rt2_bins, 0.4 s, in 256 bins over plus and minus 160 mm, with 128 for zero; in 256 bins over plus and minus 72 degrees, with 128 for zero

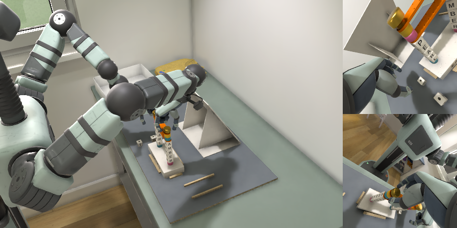R 475 -53 959, 0 0 -100, -95 30 0, 19, tips 13 17 105, 13 61 105, 6 36 62, -8 34 55. L 483 140 861, 0 1 -100, -99 14 0, 31, tips 13 -10 104, 13 -69 105, 6 -36 62, -8 -34 55. Base. Camera 187 -862 1629, 29 76 -58, 91 -40 -7

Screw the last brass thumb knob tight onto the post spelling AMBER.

0 128 129 127 128 128 128 227 128 134 128 128 123 128 128 128 128 128 128 128 128 128 128 128 128 128 157 128 128 128 128 128 128 128 128 128 128 128 128 128 128 128
